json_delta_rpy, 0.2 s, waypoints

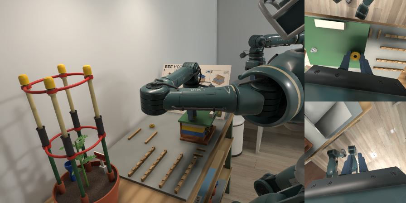R 329 -228 194, 0 1 -100, 3 -100 -1, 18. L 369 192 142, 0 0 -100, -30 96 0, 27. Base. Camera -236 798 566, 77 -51 -37, -58 -80 -11

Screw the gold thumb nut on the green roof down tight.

{"right": {"position": {"x": 0.6, "y": 0.3, "z": 0.3}, "rotation": {"roll": -0.1, "pitch": -0.5, "yaw": 0.3}}, "left": {"rotation": {"roll": -0.5, "pitch": -0.3, "yaw": -53.7}, "grip": 0.20}, "base": {"forward": 0.0, "left": -0.1, "turn_left": 0.0}}
